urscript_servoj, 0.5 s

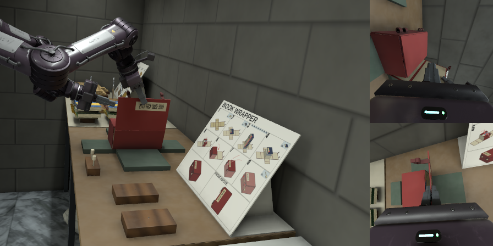R joints 69 18 -49 74 -82 -42 -51, 664 -50 225, 50 18 -85, -2 -98 -22, 2. L joints 69 39 -116 113 57 -62 -37, 571 70 185, 96 -10 -26, 25 -3 97, 0. Torso joints 741. Base. Camera 365 -1247 457, 35 90 -24, 93 -34 11
servoj([1.2071, 0.3157, -0.8631, 1.2909, -1.4268, -0.7389, -0.8952]) # right
rq_move(249) # right
servoj([1.2122, 0.6740, -2.0179, 1.9780, 0.9961, -1.0832, -0.6374]) # left
rq_move(255) # left
set_torso([0.741])
set_base([0.000, 0.000, 0.0000])

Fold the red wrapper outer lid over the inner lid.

servoj([1.4817, 0.0580, -1.2252, 1.0090, -1.4725, -0.6823, -0.7628]) # right
rq_move(157) # right
servoj([1.2119, 0.6744, -2.0147, 1.9770, 0.9881, -1.0831, -0.6324]) # left
set_base([0.000, 0.000, 0.0002])
